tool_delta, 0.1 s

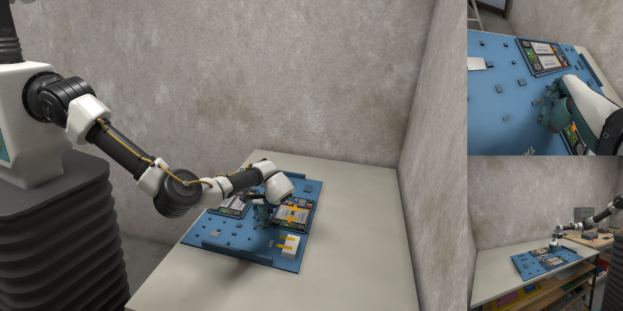R 92 665 922, 0 100 0, -27 0 96, 8, tips 17 31 106, 18 64 108, 6 44 74, -10 40 66, -21 39 59. Base. Camera 682, 0 40 91, 100 0 0

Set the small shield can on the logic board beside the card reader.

R500506512500500500499t500500500i499499501m500500500r500500500l500500500 B500500500
